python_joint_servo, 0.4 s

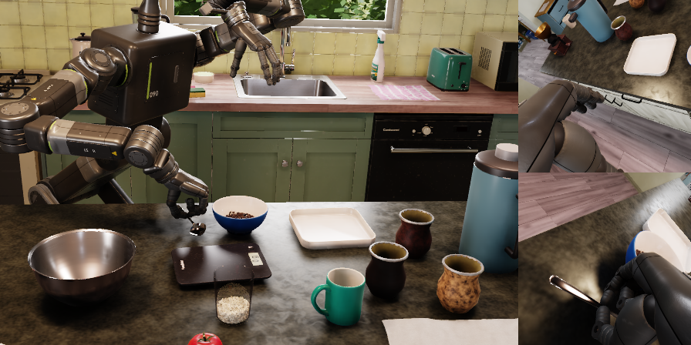R joints 60 73 -54 97 104 -61 -44, 484 -348 17, 0 0 -100, 53 85 0, 0, tips 18 36 107, 19 51 107, 6 43 68, -10 40 61, -21 39 55. L joints 126 14 -79 104 83 -101 89, 436 -34 291, 0 0 -100, -100 0 0, 96, tips 15 12 123, 21 -106 124, 4 -106 125, -13 -107 122, -28 -104 102. Torso joints 185. Camera 1307 -1359 650, -50 79 -37, 84 55 4
right.servo_j([1.053, 1.277, -0.944, 1.699, 1.814, -1.062, -0.764])
right.gripper.move(0.000)
right.move_thumb(0.018, 0.036, 0.107)
right.move_index(0.019, 0.051, 0.107)
right.move_middle(0.006, 0.043, 0.068)
right.move_ring(-0.010, 0.040, 0.061)
right.move_little(-0.021, 0.039, 0.055)
left.servo_j([2.205, 0.236, -1.381, 1.818, 1.443, -1.755, 1.555])
left.gripper.move(0.096)
left.move_thumb(0.015, 0.012, 0.123)
left.move_index(0.021, -0.106, 0.124)
left.move_middle(0.004, -0.106, 0.125)
left.move_ring(-0.013, -0.107, 0.122)
left.move_little(-0.028, -0.104, 0.102)
torso.move(0.185)

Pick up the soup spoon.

right.servo_j([1.136, 1.296, -0.890, 1.726, 1.827, -1.173, -0.682])
right.move_thumb(0.018, 0.041, 0.104)
right.move_index(0.019, 0.048, 0.105)
right.move_middle(0.006, 0.044, 0.064)
right.move_ring(-0.010, 0.040, 0.058)
right.move_little(-0.021, 0.041, 0.052)
